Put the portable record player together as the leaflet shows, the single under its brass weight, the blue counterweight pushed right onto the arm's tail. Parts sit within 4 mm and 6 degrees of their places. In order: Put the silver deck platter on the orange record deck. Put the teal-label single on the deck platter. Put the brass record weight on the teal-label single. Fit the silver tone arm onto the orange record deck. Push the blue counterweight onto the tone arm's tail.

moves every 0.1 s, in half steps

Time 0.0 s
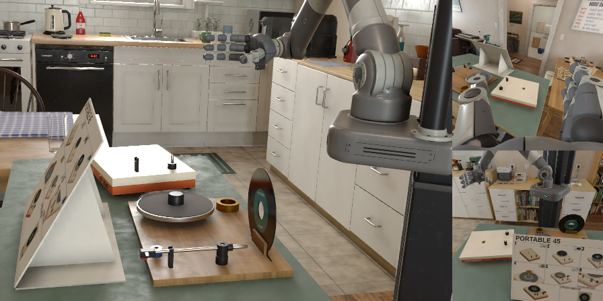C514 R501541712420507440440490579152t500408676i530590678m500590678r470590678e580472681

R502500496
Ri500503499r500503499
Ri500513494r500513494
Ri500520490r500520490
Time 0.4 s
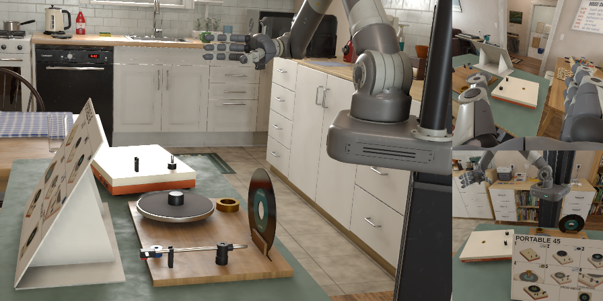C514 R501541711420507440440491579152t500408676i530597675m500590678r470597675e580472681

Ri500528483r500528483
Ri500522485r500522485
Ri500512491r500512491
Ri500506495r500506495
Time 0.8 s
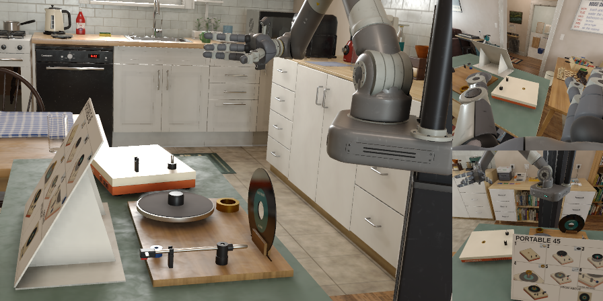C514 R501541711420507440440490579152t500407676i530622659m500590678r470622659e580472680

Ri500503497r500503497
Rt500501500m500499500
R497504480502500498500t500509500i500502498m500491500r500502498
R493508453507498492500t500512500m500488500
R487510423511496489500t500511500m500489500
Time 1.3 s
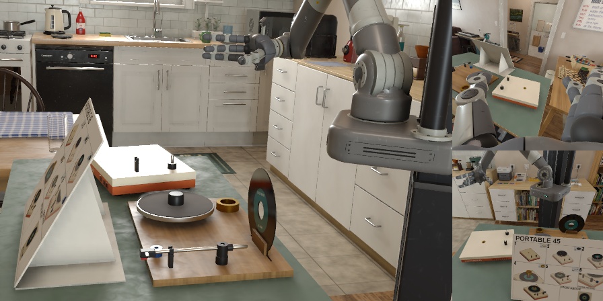C514 R500542707421510440439490579144t500415677i530621660m500582679r470621660e579470677

R482512403515496485500t500509499m500490499
R481514395515496485500t500507499m500489499
R481514393515496485500t500507500m500489500
R481514393515496483500t500506500m500488500
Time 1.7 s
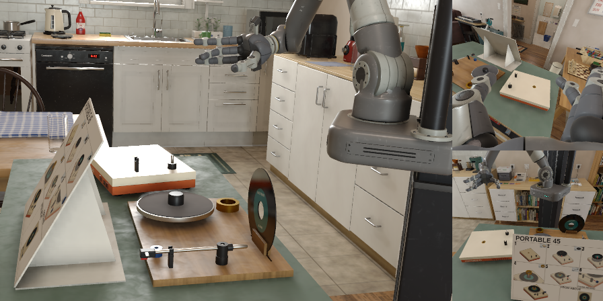C514 R496545685424525440436489576120t500425676i530622660m500568678r470622660e576459661

R481514395515496483500t500507500m500488500
R479514394515496483500t500508500m500488500
R475516394515496481500t500508500m500488500
R467516398517496481500t500509499m500495500
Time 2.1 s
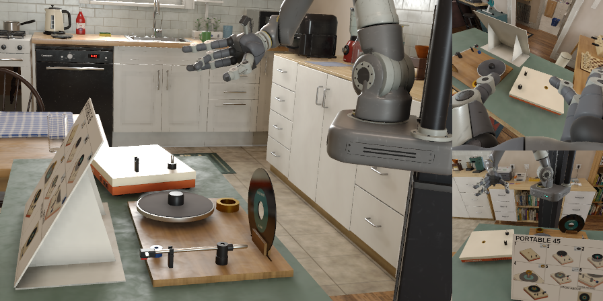C514 R491549662430541442433490573098t500432676i530622660m500554678r470622660e577450643

R456516401517496481500t500509500m500495500
R450516405517496481500t500510500m500496500
R448516404515496483500t500510500
R452516403515496485500t500510500
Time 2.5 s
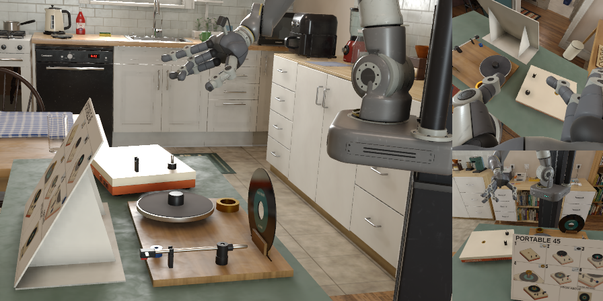C514 R480553641439558445429491570083t500443676i530622660m500549678r470622660e578447630

R458516401515496485500t500501500m500495500
R467518398515496485500t500510499i500499500m500479497r500499500
R473520394515496485500t500502500i500503497m500497500r500503497
R483524395515498485500t500515498i500501499m500486497r500501499
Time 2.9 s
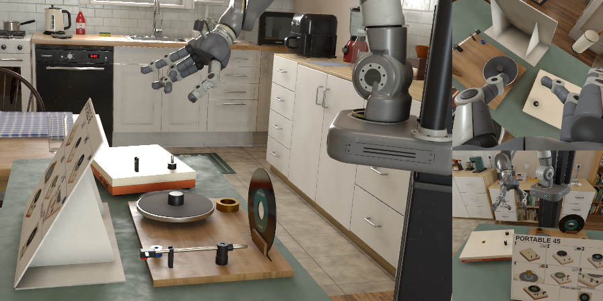C514 R472558618449570450426492566063t500450676i530619662m500536677r470619662e577446623

R491530397515498485500t500501500i500505496m500511501r500505496
R501540398517496483500t500499500i500505496r500505496
R508548402517496481500
R514560411517496481500i500503497r500503497
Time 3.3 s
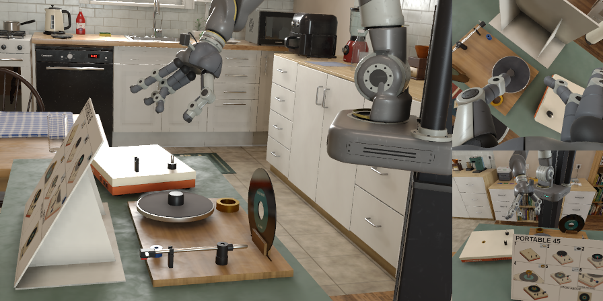C514 R471566596460582459423495563070t500452676i530623659m500545678r470623659e574446619

R517570421517496481500
R516584437517496481500
R513594455517496483500i500501499r500501499
R508594470515496485500
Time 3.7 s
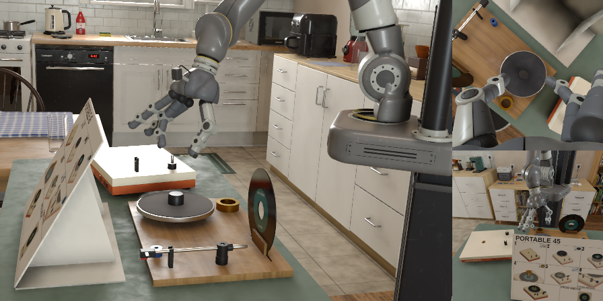C514 R475585582474591469420498560072t500451676i530624657m500547678r470624657e560450616

R503588480513498485500
R503570488509498489500
R502544494504500496500
R504524500
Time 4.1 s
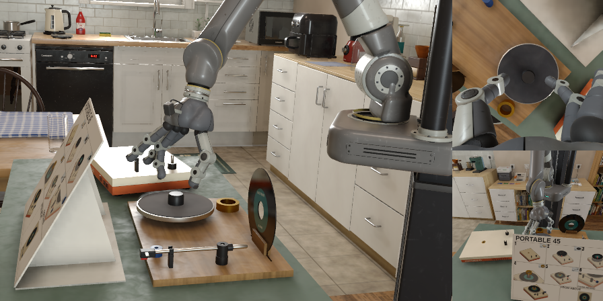C514 R475600579482595475419500559072t500451676i530625657m500547678r470625657e547457612

R502516502
hold
R500504498
hold
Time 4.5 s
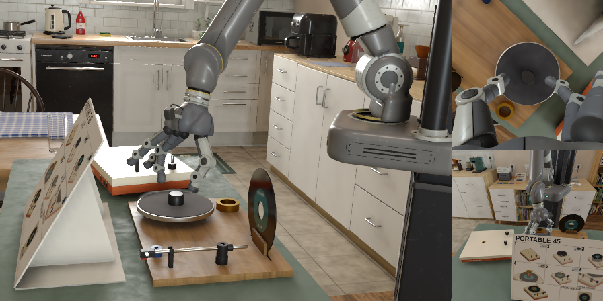C514 R475602580482595475419500559072t500451676i530625657m500547678r470625657e545457613

hold
hold
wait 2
R500504498
hold
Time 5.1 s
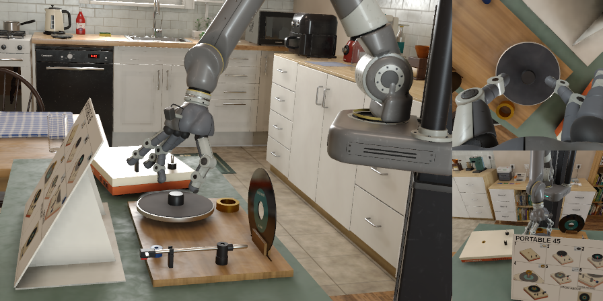C514 R475602580482595475419500559072t500451676i530625657m500547678r470625657e545458613

hold
R502502500
hold
R500504500t500505500m500495500
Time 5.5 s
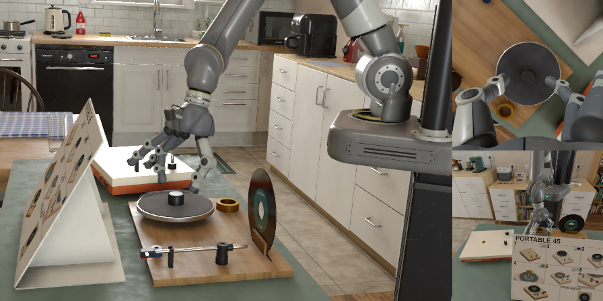C514 R476602580482595475419500559072t500451676i530625657m500547678r470625657e545458613

R498518502t500512500m500488500
R498530504500498500500t500512500m500488500
R498532502t500512500m500488500
R498526502t500512500m500488500
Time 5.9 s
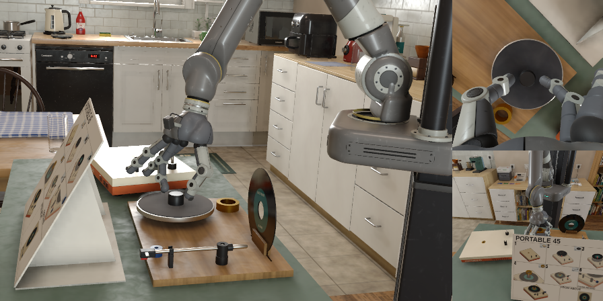C514 R475608580482595475419500558047t500463676i530625657m500533678r470625657e541460614

R500524500t500512500m500488500
R500520498t500508500m500494500
R500512500t500506498i500498502m500491497r500498502
R500506500t500513495i500493506m500478492r500493506
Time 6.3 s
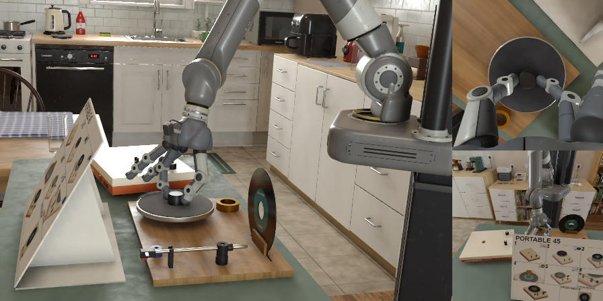C514 R475611580482595475419500559033t500470676i530624658m500526678r470624658e538462615

Rt500521492m500467486
Rt500522492i500492506m500467486r500492506
Rt500522492i500492506m500467486r500492506
Ri500492506r500492506
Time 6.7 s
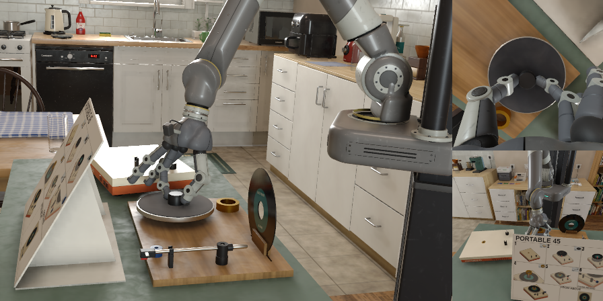C514 R475611580482595475419500558030t500471675i530614665m500525677r470614665e538462615

Ri500492505r500492505
Ri500492505r500492505
Ri500492505r500492505
Ri500492505r500492505
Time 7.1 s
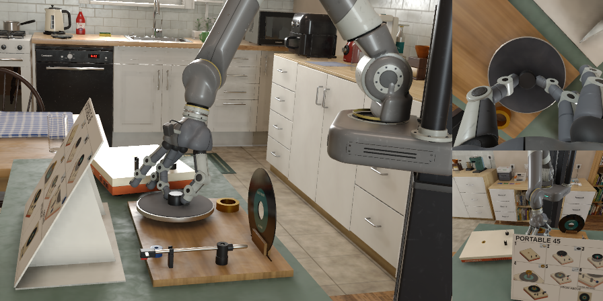C514 R475611580482595475419500558030t500471675i530606671m500525677r470606671e538462615

R502500500i500492504r500492504
R502486500
R500468500
R500454498t500522492i500496502r500496502
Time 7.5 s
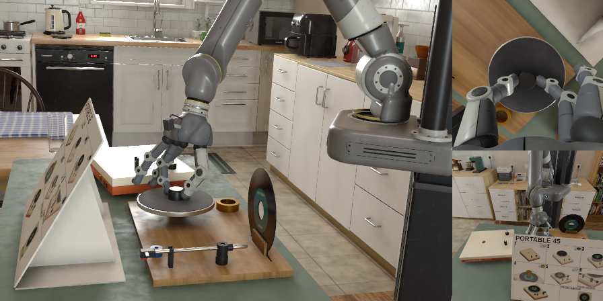C514 R475606580482595475419500558030t500471675i530598675m500525677r470598675e541461614

R498448504500502500500
R490440523502508500500
R481432547500516500500
R472442568500522500500
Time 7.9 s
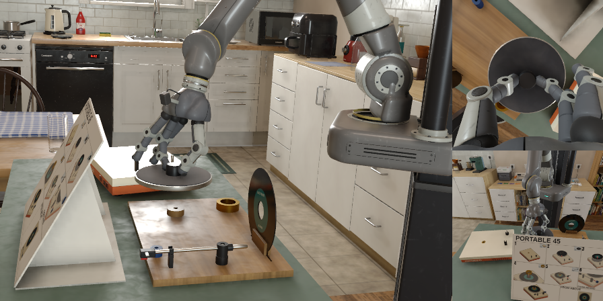C514 R472593588480595477424500565030t500471675i530594677m500525677r470594677e550455613

R465462584500524500500
R462478590500526500500
R460484594500528500500
R462490596500526500500
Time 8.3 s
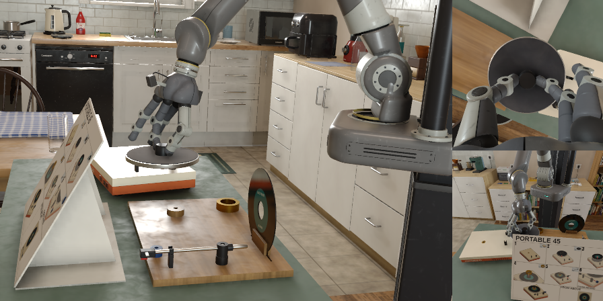C514 R464588606476595480437500578030t500471675i530594677m500525677r470594677e552454617

R460494594502524500500
R460496592502524502500
R462496592500524502500
R462496592500524502500
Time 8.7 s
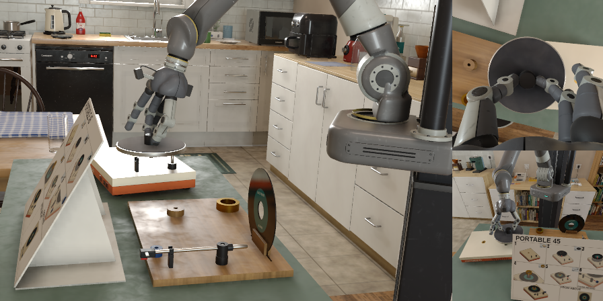C514 R454588630473595485455501589030t500471675i530594677m500525677r470594677e547457622

R462498590502524500500
R462500592502526500500
R462502590502526502500
R462504592502526502500
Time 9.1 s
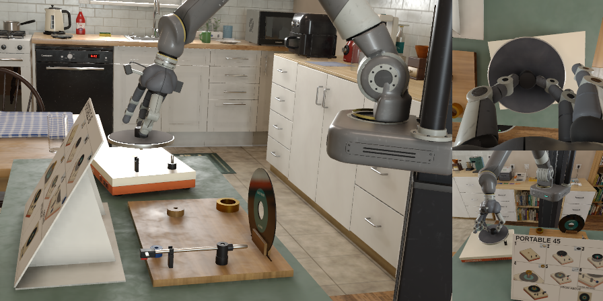C514 R445589651470595492473500596030t500471675i530594677m500525677r470594677e540462627

R464506588500524502500
R469514576500516502500
R476522561502510500500
R488524531
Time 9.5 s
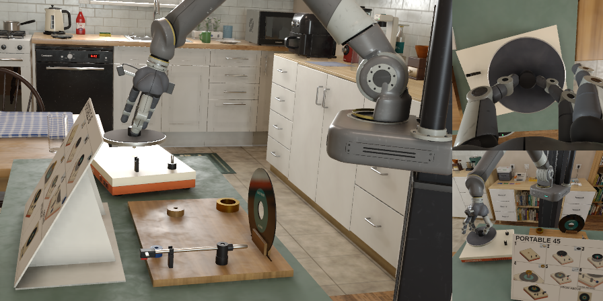C514 R438593668470595495484500599030t500471675i530594677m500525677r470594677e532470633

R498520506
R502514496
R502508496
R502504496
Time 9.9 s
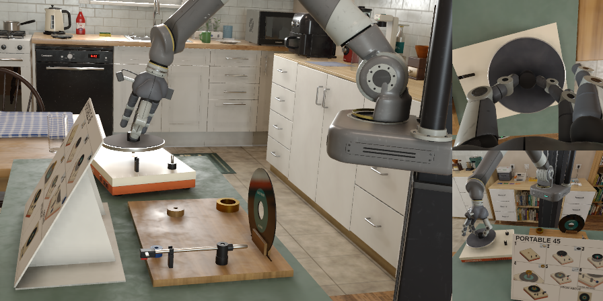C514 R438596668470595495484500599030t500471675i530594677m500525677r470594677e530472634

R502498496500500502500
hold
hold
hold
hold
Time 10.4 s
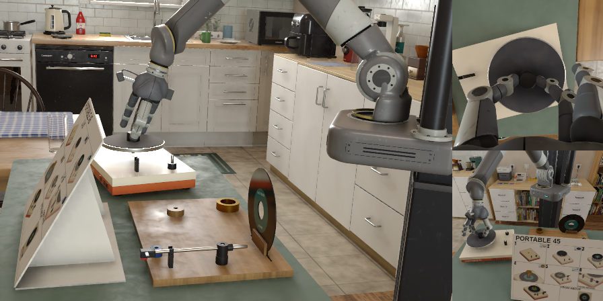C514 R438596668469595495484500599030t500471675i530594677m500525677r470594677e530472634

R504496496
R504496494
hold
hold
hold
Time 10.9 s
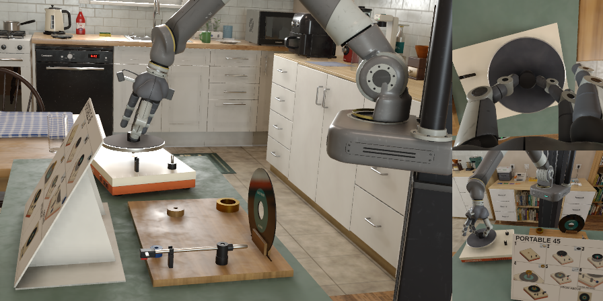C514 R438596667469595495484500599030t500471675i530594677m500525677r470594677e530472634

R502500498
R500504496
R500512496
R502516496
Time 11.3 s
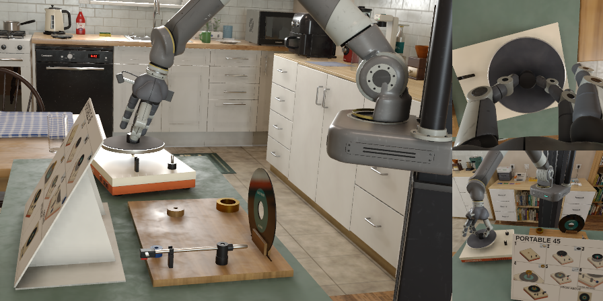C514 R438597667469595495484500599030t500471675i530594677m500525677r470594677e530472634

R504510498
hold
hold
hold
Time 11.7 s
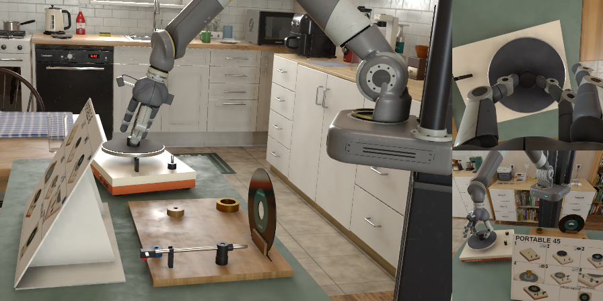C514 R438600667469595495484500599030t500471675i530594677m500525677r470594677e529473635

R502504498
R502514498
R502518500
R502514500
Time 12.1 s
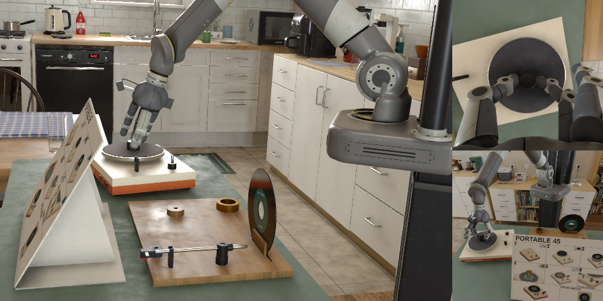C514 R438603667469595495484500599030t500471675i530594677m500525677r470594677e528474636

R502506498
hold
hold
R500500498t500511497m500482494
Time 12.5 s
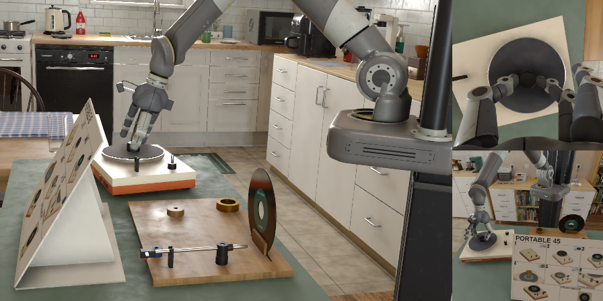C514 R438604667469595495484500599030t500471675i530594677m500525677r470594677e527475636

Rt500500499m500499500
Rt500498500m500501500
Rt500498500m500503500
Rt500498500
hold
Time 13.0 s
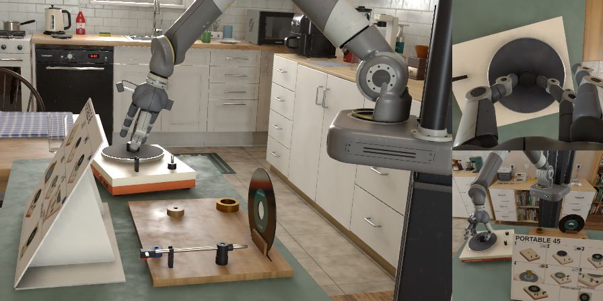C514 R438604667469595495484500599036t500468675i530594677m500528678r470594677e527475636

hold
hold
R502490498t500494500i500511494m500507500r500511494
R502468498t500493500i500517491m500508500r500517491
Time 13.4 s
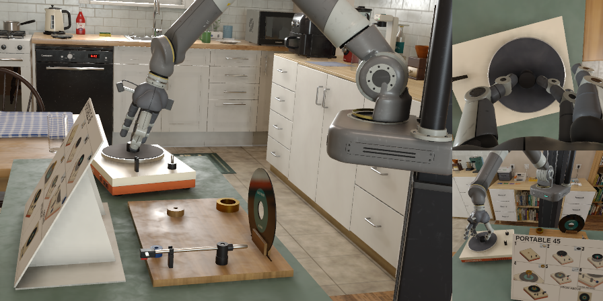C514 R438603667469595495484500599040t500467675i530596676m500530678r470596676e528475636

R509448485502496498500t500508500i500529481m500495500r500529481
R522436463506488496500t500511500m500488500
R534438442506484496500m500488500
R545450425506486496500t500502500i500504496m500497499r500504496
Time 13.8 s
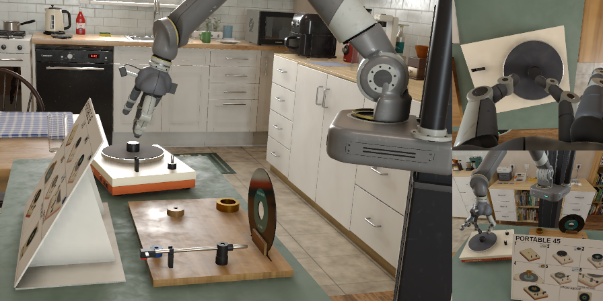C514 R442590660471595496477497597028t500473676i530624658m500524678r470624658e535466629

R549464421506484494500t500509497i500498501m500487495r500498501
R547474425508478493500t500501500i500500499m500498500r500500499
R543480429511472491500t500509497i500497503m500487496r500497503
R543484429513470491500t500500502i500502498m500504503r500502498
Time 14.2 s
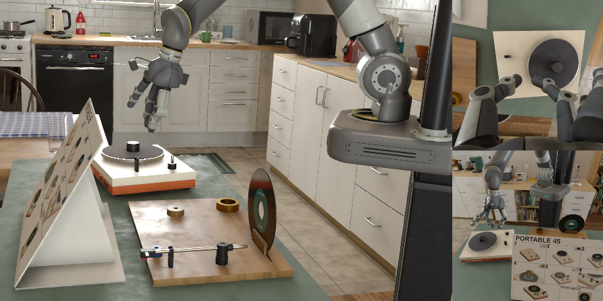C514 R452583644475597498461492592017t500477674i530623658m500517676r470623658e545458620

R545484427513468491500t500504500i500499501m500494499r500499501
R547484423513466489500t500511497i500496503m500485494r500496503
R549486417513466489500t500499501i500505496m500504501r500505496
R550486413513468491500i500508493r500508493
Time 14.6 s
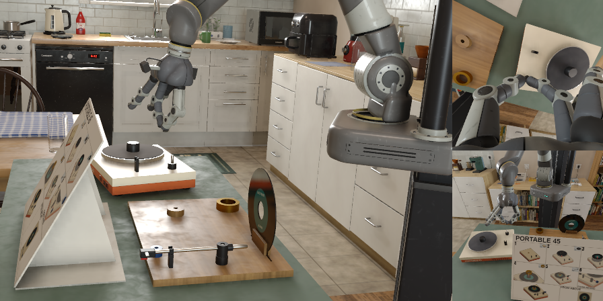C514 R462579628482598502439487578000t500484673i530617663m500507673r470617663e554453613

R554486409513468491500
R556488407513468491500i500504496m500506502r500504496
R556490407511470491500
R556490409511472491500
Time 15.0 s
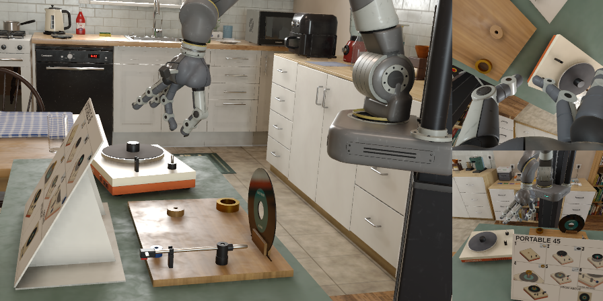C514 R475576608486599508421484559019t500478676i530625657m500520678r470625657e563449607

R556490409511474491500
R554492411511474491500
R554492409510472493500
R556492407510472493500
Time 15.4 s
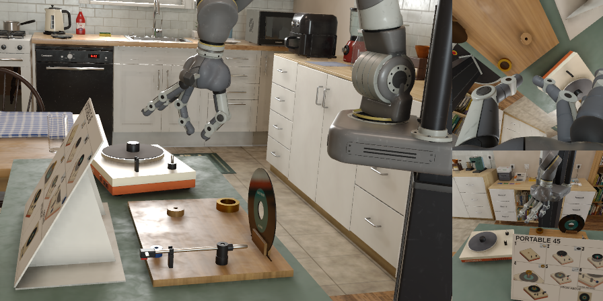C514 R487574588490599514410485540019t500478676i530625656m500520678r470625656e570448603

R556492409511470491500
R554494409513468491500
R552494411513468491500
R554494415513468491500
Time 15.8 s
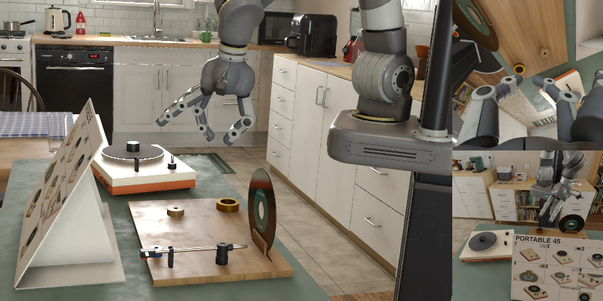C514 R499572568491597521402488516019t500478676i530625656m500520678r470625656e572448599

R551496421513468491500
R545496425513468491500
R543498431513468489500
R540498434513468489500
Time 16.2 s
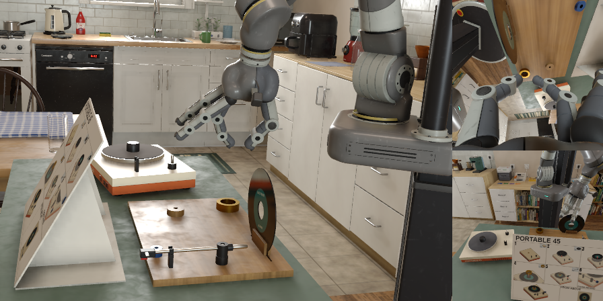C514 R510570551492595529401495490019t500478676i530625656m500520678r470625656e571449592

R543498431510474493500
R549498421504486496500
R551502421502492498500
R547508429502494498500
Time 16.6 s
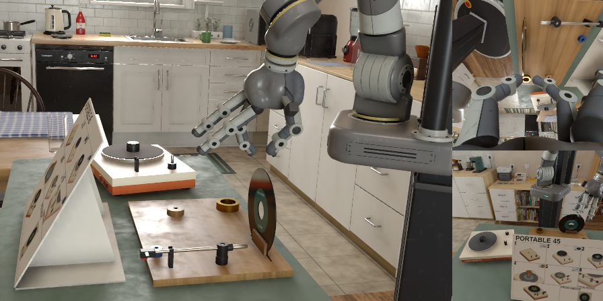C514 R520569535491594533403499476019t500478676i530625656m500520678r470625656e569452584

R533516450502496498500
R513524483
R502520504
R500510506
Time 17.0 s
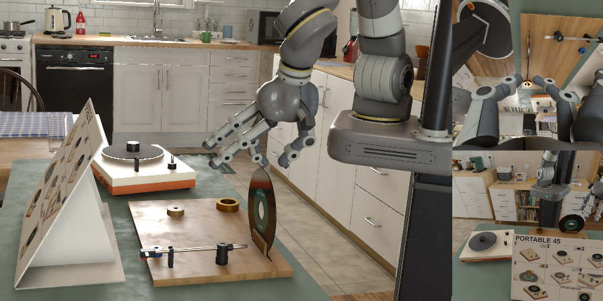C514 R524573529491594534403500474019t500478676i530625656m500520678r470625656e567454579

hold
hold
hold
hold
